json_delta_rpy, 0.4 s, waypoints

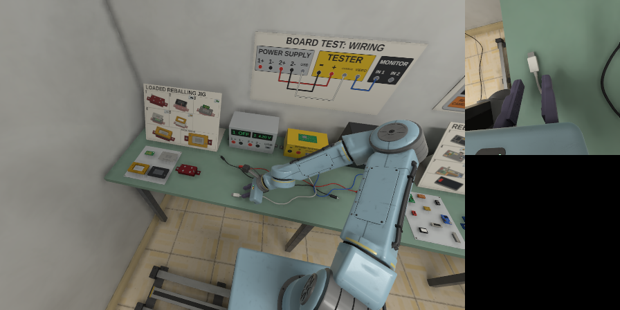R 428 224 46, 2 67 -74, 100 -1 1, 28. Base. Camera 16 200 747, 64 13 -76, 20 -98 0

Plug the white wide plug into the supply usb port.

{"arm": {"position": {"x": -0.7, "y": 1.6, "z": -12.4}, "rotation": {"roll": 0.0, "pitch": 0.4, "yaw": 3.7}}, "base": {"forward": 0.0, "left": -0.2, "turn_left": 0.0}}
